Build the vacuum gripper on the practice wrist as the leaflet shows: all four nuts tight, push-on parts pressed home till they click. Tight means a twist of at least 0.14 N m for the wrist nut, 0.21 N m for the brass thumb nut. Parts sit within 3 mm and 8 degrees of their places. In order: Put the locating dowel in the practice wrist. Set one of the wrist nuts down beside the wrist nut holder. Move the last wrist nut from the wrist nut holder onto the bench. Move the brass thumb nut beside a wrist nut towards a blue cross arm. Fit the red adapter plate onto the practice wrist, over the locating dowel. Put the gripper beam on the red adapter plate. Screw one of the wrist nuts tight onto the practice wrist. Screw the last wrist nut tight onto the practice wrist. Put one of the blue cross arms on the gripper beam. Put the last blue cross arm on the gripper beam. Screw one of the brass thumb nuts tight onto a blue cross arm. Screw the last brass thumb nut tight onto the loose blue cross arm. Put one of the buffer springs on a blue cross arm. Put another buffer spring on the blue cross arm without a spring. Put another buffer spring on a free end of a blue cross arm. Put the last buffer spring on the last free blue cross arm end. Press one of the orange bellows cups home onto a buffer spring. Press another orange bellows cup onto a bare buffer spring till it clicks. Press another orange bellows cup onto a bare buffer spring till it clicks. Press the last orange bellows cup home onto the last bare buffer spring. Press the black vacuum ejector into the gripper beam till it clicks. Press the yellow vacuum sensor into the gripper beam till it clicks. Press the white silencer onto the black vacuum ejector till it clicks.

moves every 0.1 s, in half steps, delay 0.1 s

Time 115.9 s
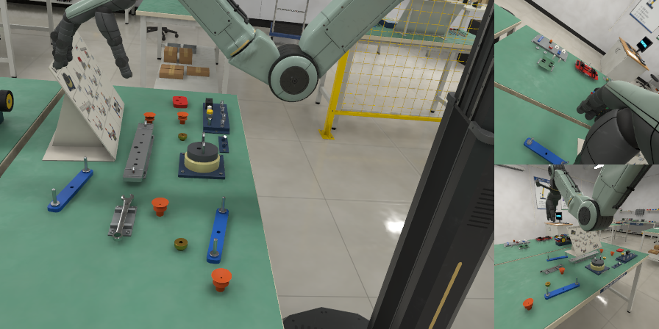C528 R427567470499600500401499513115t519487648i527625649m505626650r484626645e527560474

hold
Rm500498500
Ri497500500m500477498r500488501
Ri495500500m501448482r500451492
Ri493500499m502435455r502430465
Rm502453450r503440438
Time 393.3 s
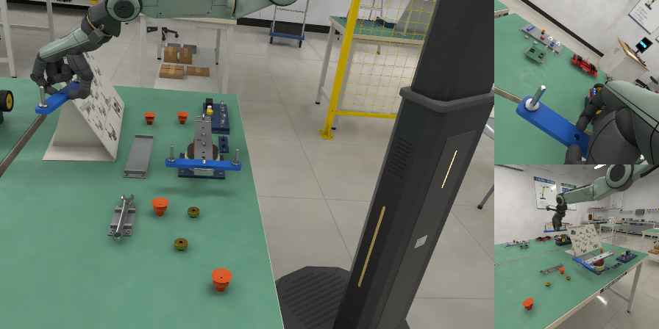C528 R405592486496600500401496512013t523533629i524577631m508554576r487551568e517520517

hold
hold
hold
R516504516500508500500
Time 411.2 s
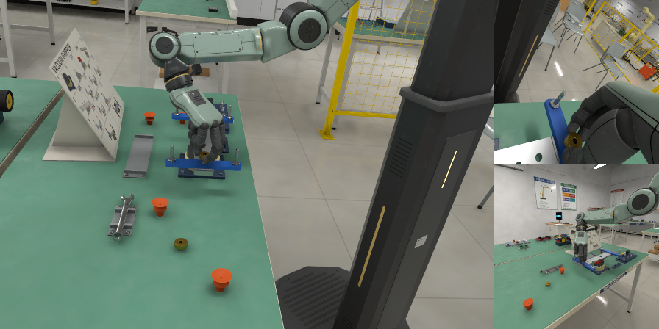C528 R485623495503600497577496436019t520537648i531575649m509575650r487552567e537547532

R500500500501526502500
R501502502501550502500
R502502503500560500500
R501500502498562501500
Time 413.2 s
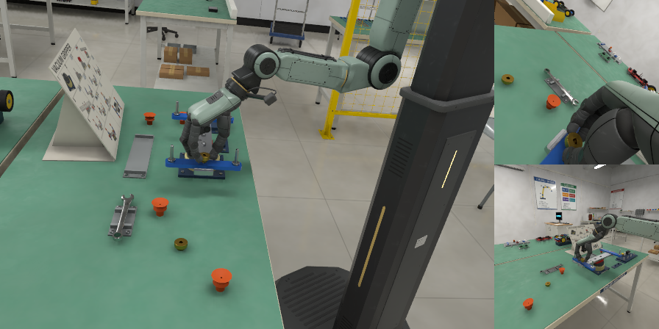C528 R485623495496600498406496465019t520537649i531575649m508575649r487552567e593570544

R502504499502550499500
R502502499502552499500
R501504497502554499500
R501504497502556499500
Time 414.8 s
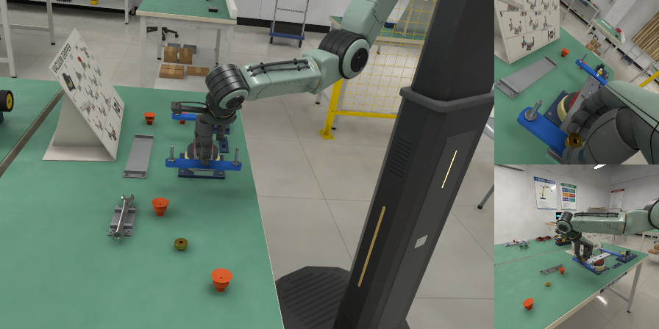C528 R485623494498600504490496599019t520537649i531575649m508575649r487552567e561558516

R500500500501528497500
hold
R502500499
hold
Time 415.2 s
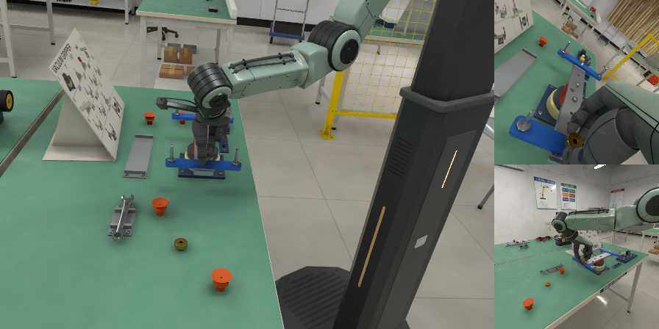C528 R485623494500600504508496600019t520537649i531575649m508575649r487552567e554552512

R500500500499500498500
Rt501515496i499494498m499490496
Rt500506498i500497499m500496498
R502498499t500499500i500501500m501500500
Rm500501500
R502498499500498500500i500501500
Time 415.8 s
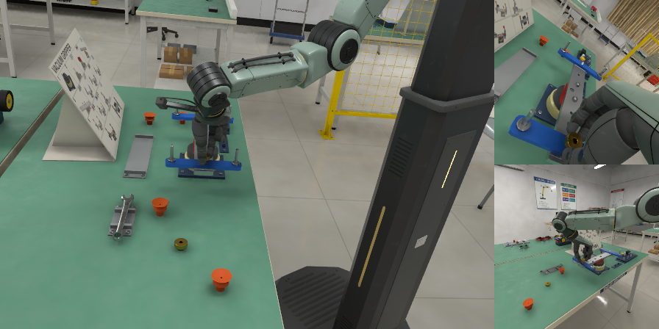C528 R485623494500600504508496600021t520536649i531576649m508576650r487552567e554552512

R502498499500478500500t500499500i500501500m500501500
R503500501500454500500t500498500i500502500m500502500
R501500502498440501500t500494500i499506500m500506500r500499502
R501500502498438501500r500497507
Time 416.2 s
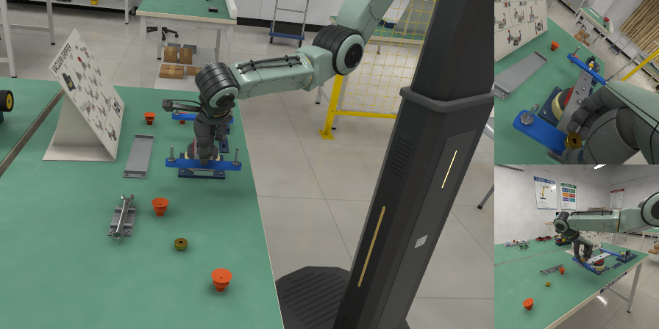C528 R485623494500600504490496599024t520535649i531578650m508578650r487552567e559556515

R501502502501438502500t499497500i500503500r500497509
R501502502501438502500m500501500r500498508
R503502501498438501500r500500506
R503502501498438501500
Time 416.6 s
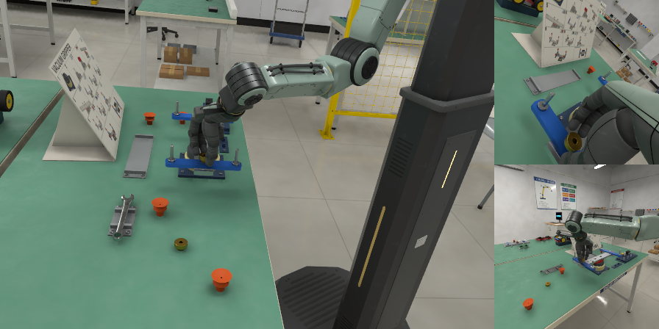C528 R485623494499600503440496580034t520530649i531583650m508583650r487548577e575565527

R502500503499438503500r500500502
R499500503498438501500
R501502502498438501500
R501502502498438501500
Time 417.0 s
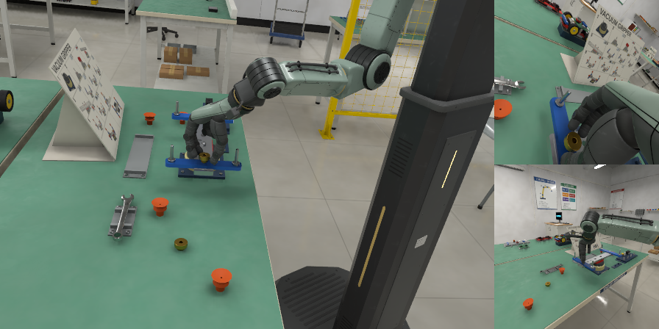C528 R485623494497600502410497543034t519530649i531583650m508583650r487549579e586569537

R501502502498440501500
R499500503497442502500
R498500501497444502500
R498500501497448499500
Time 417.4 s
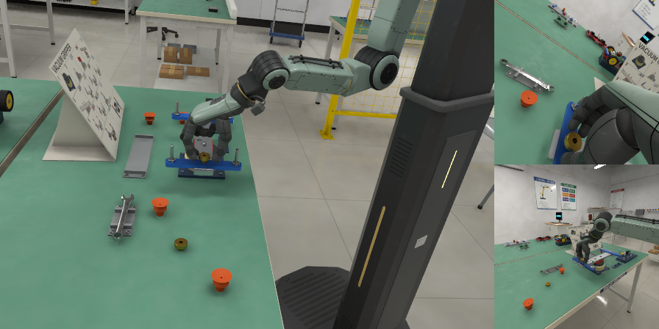C528 R485623495496600501400496503034t519530649i531583650m508583650r487549579e591570542

R500502500497450499500
R500500500498450501500
R498500501498450501500
R498500501497450499500
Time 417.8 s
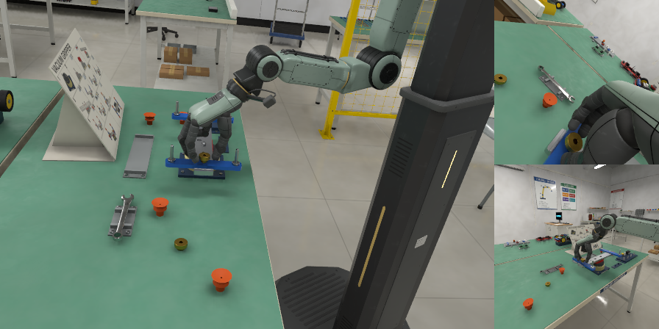C528 R485623495496600500407496464034t519530649i531583650m508583650r487549579e593570544

R499500503499450498500
R499500503500448500500
R498500501498444501500
R500500500499440498500
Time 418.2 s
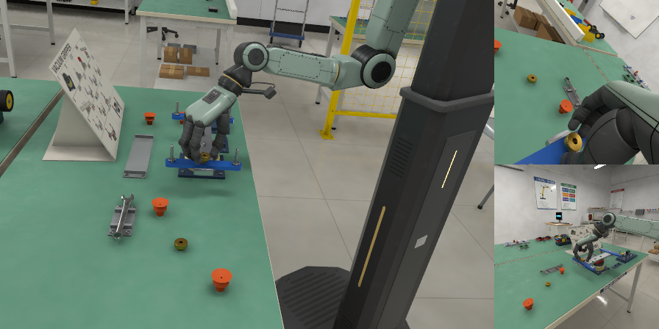C528 R485623495497600498431496427034t519530649i531583650m508583650r487549579e586570544

R498498501499438498500
R498498501499438498500
R498500501499438498500
R498500501502438499500
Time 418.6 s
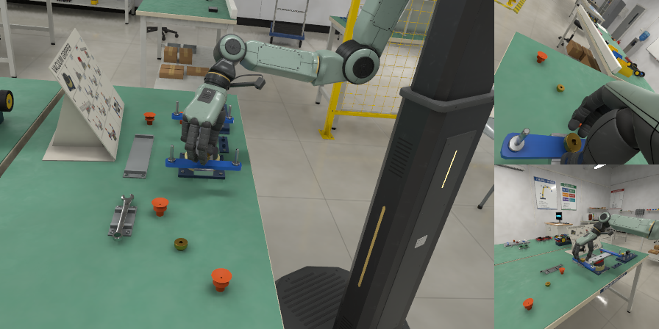C528 R485623495498600496467496406034t519530649i531583650m508583650r487549579e576568543

R498500501502438499500
R500498500501438497500
R500498500501438497500
R498500501499436498500
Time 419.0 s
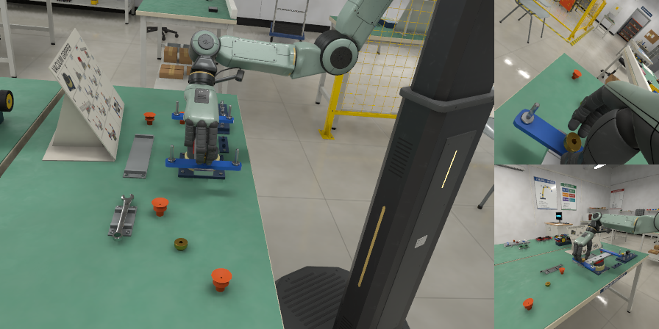C528 R485623495500600496514496401034t519530649i531583650m508583650r487549579e560562541

R498500501502436499500
R499498498502438499500
R501498497502438499500
R499498498502438499500
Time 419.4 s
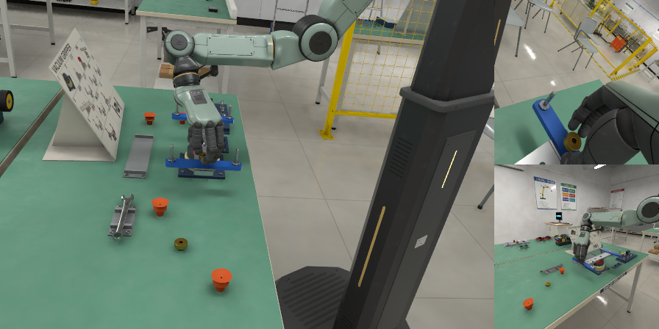C528 R484623495501600496559496419034t519530649i531583650m508583650r487549579e544553536

R500498500502438499500
R500500500502438499500
R499500498502438499500
R499498498503444501500
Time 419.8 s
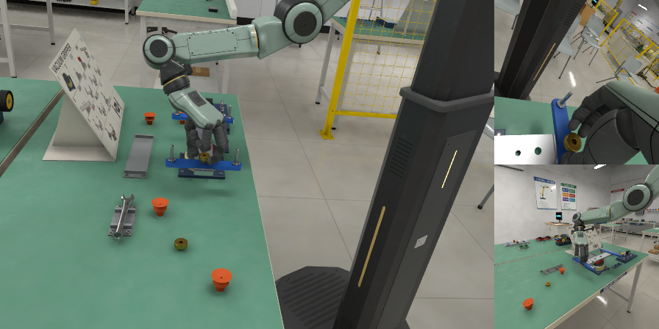C528 R485623495503600497590496456034t519530649i531583650m508583650r487549579e531541528

R502498499501468502500
R502498499500490500500
hold
hold
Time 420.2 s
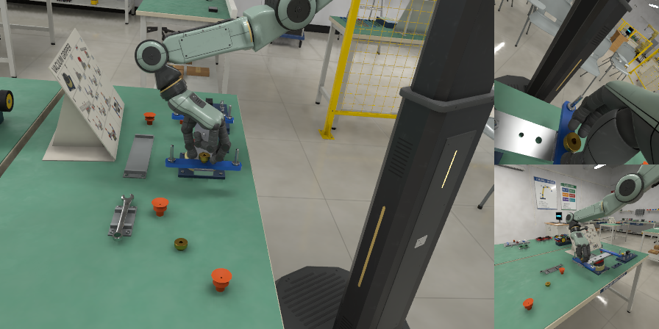C528 R485623494504600498598496482034t519530649i531583650m508583650r487549579e526534522

Rt500502500i500499500m500498500
Rt500505500i500496500m500495500
Rt500505500m500495500
R501500502t500505500i500496500m500495500
